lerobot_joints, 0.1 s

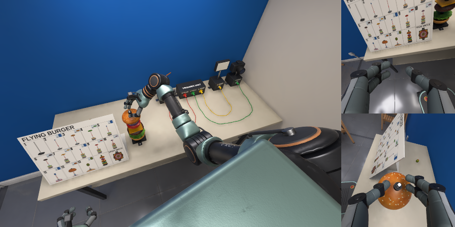R joints 28 0 81 40 -89 7, 619 -84 1134, 26 65 -72, 96 -10 26, 32, tips 0 -26 145, 12 24 146, -12 24 147. L joints -51 2 135 0 -37 69, 321 240 1046, 73 0 -69, -26 -93 -27, 32, tips 0 25 146, 12 -24 147, -12 -24 147. Torso joints 945. Base. Head -30 52. Camera 117 -37 1700, 53 -31 -79, -50 -87 0
{"right_j1.pos": 28.5, "right_j2.pos": -0.3, "right_j3.pos": 80.8, "right_j4.pos": 40.2, "right_j5.pos": -89.5, "right_j6.pos": 7.2, "right_grip.pos": 26, "right_thumb_x.pos": 0.0, "right_thumb_y.pos": -25.7, "right_thumb_z.pos": 145.1, "right_index_x.pos": 11.5, "right_index_y.pos": 23.5, "right_index_z.pos": 146.5, "right_middle_x.pos": -11.5, "right_middle_y.pos": 23.9, "right_middle_z.pos": 146.9, "left_j1.pos": -51.3, "left_j2.pos": 1.6, "left_j3.pos": 135.2, "left_j4.pos": 0.1, "left_j5.pos": -37.1, "left_j6.pos": 69.5, "left_grip.pos": 25, "left_thumb_x.pos": 0.0, "left_thumb_y.pos": 24.8, "left_thumb_z.pos": 145.7, "left_index_x.pos": 11.5, "left_index_y.pos": -24.1, "left_index_z.pos": 146.5, "left_middle_x.pos": -11.5, "left_middle_y.pos": -24.1, "left_middle_z.pos": 146.5, "t1.pos": 945.0, "forward.pos": 0.0, "left.pos": 0.0, "turn_left.pos": 0.0, "pan.pos": -30.0, "tilt.pos": 52.0}

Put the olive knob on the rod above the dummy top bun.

{"right_j1.pos": 28.9, "right_j2.pos": 0.7, "right_j3.pos": 81.4, "right_j4.pos": 41.1, "right_j5.pos": -90.4, "right_j6.pos": 7.8, "right_grip.pos": 26, "right_thumb_x.pos": 0.0, "right_thumb_y.pos": -25.4, "right_thumb_z.pos": 145.1, "right_index_x.pos": 11.5, "right_index_y.pos": 23.0, "right_index_z.pos": 146.3, "right_middle_x.pos": -11.5, "right_middle_y.pos": 24.1, "right_middle_z.pos": 146.9, "left_j1.pos": -51.3, "left_j2.pos": 1.5, "left_j3.pos": 135.2, "left_j4.pos": 0.1, "left_j5.pos": -37.1, "left_j6.pos": 69.4, "left_grip.pos": 25, "left_thumb_x.pos": 0.0, "left_thumb_y.pos": 24.9, "left_thumb_z.pos": 145.7, "left_index_x.pos": 11.5, "left_index_y.pos": -24.6, "left_index_z.pos": 146.5, "left_middle_x.pos": -11.5, "left_middle_y.pos": -24.6, "left_middle_z.pos": 146.5, "t1.pos": 945.0, "forward.pos": 0.1, "left.pos": 0.0, "turn_left.pos": 0.0, "pan.pos": -30.0, "tilt.pos": 52.0}
